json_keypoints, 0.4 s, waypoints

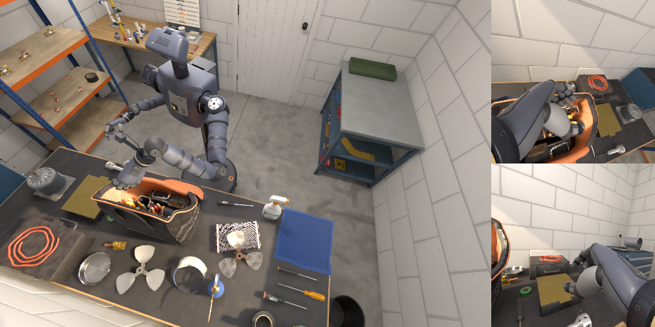R 411 -302 285, 72 37 -58, 69 -38 62, 18, tips 15 24 125, 15 70 125, 6 44 74, -10 40 66, -21 39 59. L 586 132 538, 8 -76 -65, -93 -29 22, 49, tips 15 -15 124, 21 -79 125, 4 -79 126, -12 -80 122, -27 -82 109. Base. Camera 685 727 1250, -49 -25 -84, -52 85 5
{"right": {"points": [324.2, -346.4, 354.5, 397.9, -294.8, 272.9, 424.1, -309.2, 296.3], "thumb": [14.7, 23.9, 124.9], "index": [15.2, 70.4, 125.4], "middle": [6.1, 43.6, 74.4], "ring": [-9.7, 40.4, 65.9], "little": [-20.9, 39.3, 59.4]}, "left": {"points": [575.8, 222.6, 615.5, 553.7, 121.6, 545.6, 618.2, 141.6, 530.5], "thumb": [15.1, -14.9, 124.0], "index": [21.0, -79.1, 125.1], "middle": [4.1, -79.3, 125.6], "ring": [-12.4, -79.8, 121.6], "little": [-27.3, -82.2, 109.2]}, "base": [0.0, 0.0, 0.000]}

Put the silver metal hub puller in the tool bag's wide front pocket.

{"right": {"points": [322.9, -347.8, 354.8, 396.7, -296.2, 273.2, 423.0, -310.6, 296.7], "thumb": [14.8, 23.6, 124.9], "index": [15.2, 70.1, 125.8], "middle": [6.1, 43.5, 74.5], "little": [-20.6, 39.3, 59.5]}, "left": {"points": [575.4, 221.2, 616.6, 553.2, 120.2, 546.5, 617.9, 140.2, 531.5], "thumb": [15.2, -14.6, 124.0], "index": [20.9, -79.6, 124.9], "middle": [4.1, -79.3, 125.7], "ring": [-12.5, -79.4, 121.6], "little": [-27.2, -82.1, 109.2]}, "base": [0.2, 0.0, 0.164]}
